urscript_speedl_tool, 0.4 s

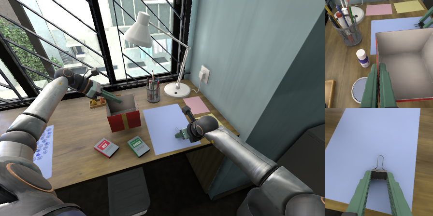R 85 536 439, -25 82 52, 91 0 42, 30. L -206 434 562, 71 67 23, 31 0 -95, 3. Camera 557, 0 65 76, 100 0 0

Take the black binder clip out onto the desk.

speedl(in_tool([0.000, 0.000, 0.000, 0.00, 0.00, 0.00]), a=5) # right
rq_move(119) # right
speedl(in_tool([0.000, 0.000, 0.000, 0.00, 0.00, 0.00]), a=5) # left
rq_move(239) # left
